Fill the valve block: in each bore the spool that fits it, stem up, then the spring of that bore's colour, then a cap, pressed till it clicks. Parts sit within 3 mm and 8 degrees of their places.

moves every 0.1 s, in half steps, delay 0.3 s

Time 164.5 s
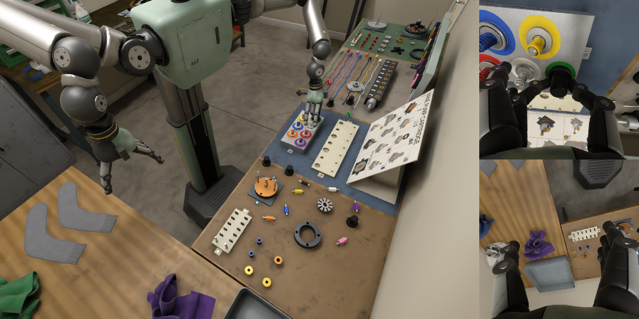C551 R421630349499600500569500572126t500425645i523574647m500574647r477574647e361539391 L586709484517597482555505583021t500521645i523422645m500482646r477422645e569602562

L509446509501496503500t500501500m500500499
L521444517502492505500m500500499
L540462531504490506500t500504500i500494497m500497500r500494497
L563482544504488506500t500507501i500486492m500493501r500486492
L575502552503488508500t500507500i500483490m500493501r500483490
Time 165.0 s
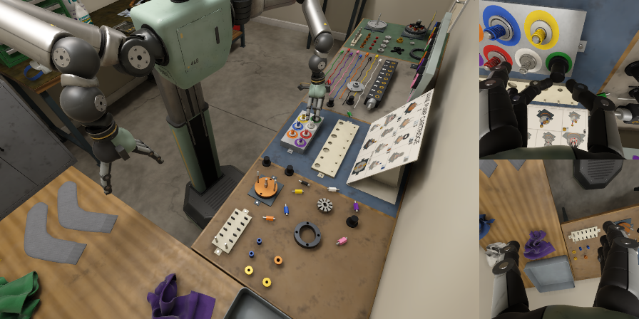C551 R420630349499600500569500572126t500425645i523574647m500574647r477574647e361539391 L588699486516597483553506585020t500520645i523422645m500482646r477422645e567599566

L581514558505488509500t500505500i500484490r500484489
L578522559505486509500i500489492r500488491e512498486
L577522556503486508500i500492494r500492493
L579522557504488506500r500495496
L577524556505488507500
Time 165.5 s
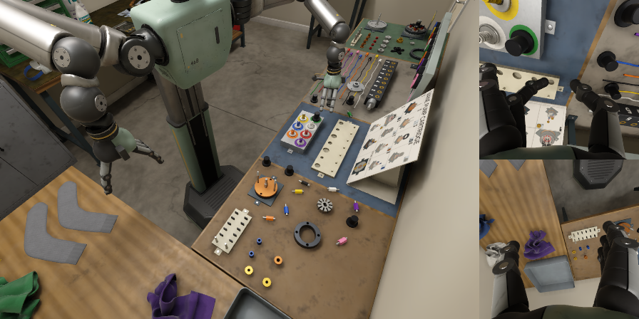C551 R421630349499600500569500572126t500425645i523574647m500574647r477574647e361539390 L608700500510599488542507590034t500527645i523402633m500475647r477403634e566598566

L578524554505486507500i500497497r500498499
L580522555504486506500
L574522554504488506500i500497498
L566518551504488506500i500496497
L555516543504490506500i500497497
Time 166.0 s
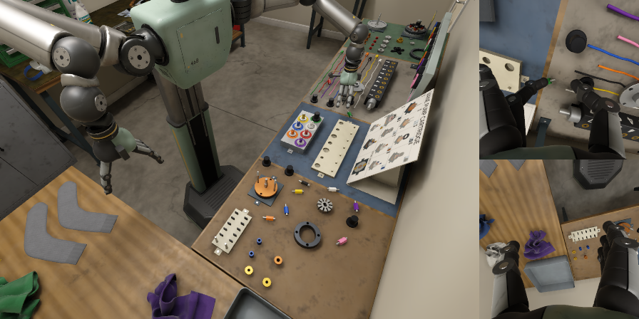C551 R421630349499600500569500572126t500425645i523574647m500574647r477574647e361539390 L630706515503600492531506595035t500528645i523400631m500475647r477397629e572601556

L540510531503492504500i500499499
L521504517
L505498507i500498498
hold
hold
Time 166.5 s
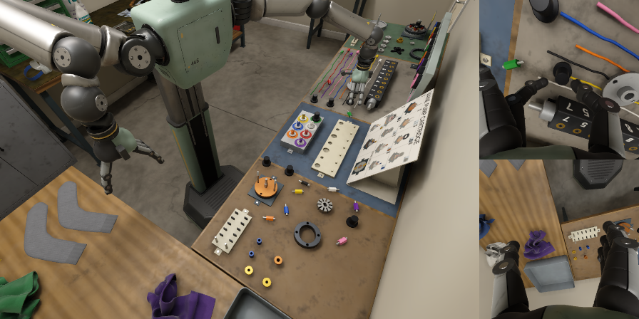C551 R421630349499600500569500572126t500425645i523574647m500574647r477574647e361539391 L643711524498600494523506597035t500528645i523399631m500475647r477398630e577607540

hold
L498498499
L498506499
L496518500501500498500
L495528502i500499499m500501500
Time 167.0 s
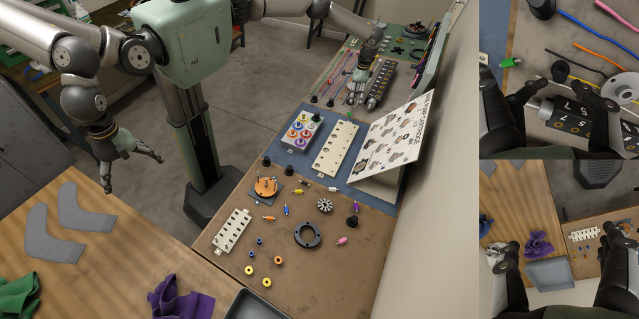C551 R421630349499600500569500572126t500425645i523574647m500574647r477574647e361539391 L643711524499600494523506597035t500528645i523399631m500475647r477398630e577607540

L495530502t500496499m500507498r500501500
L497524501t500499500m500502500r500499499
L498514499t500496500i500498498m500504500
L498506499t500496501m500503501
L497500501t500496500m500504500
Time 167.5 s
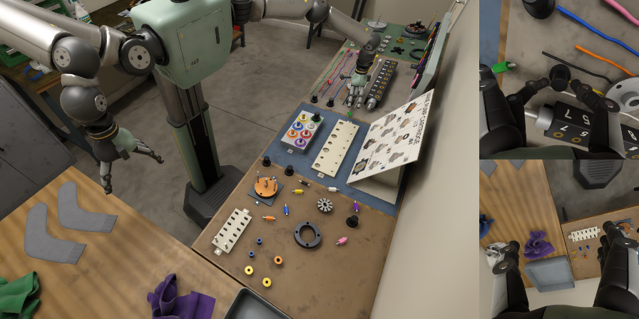C551 R421630349499600500569500572126t500425645i523574647m500574647r477574647e361539391 L643718524499600495523505597030t500526644i523400631m500478646r477400632e577611537

Lt500495500m500505500
Lt500495500m500505500
Lt500499500m500501500
Lt500497499i500498498m500506498r500499499
Lt500494497i500502501m500511495r500503502
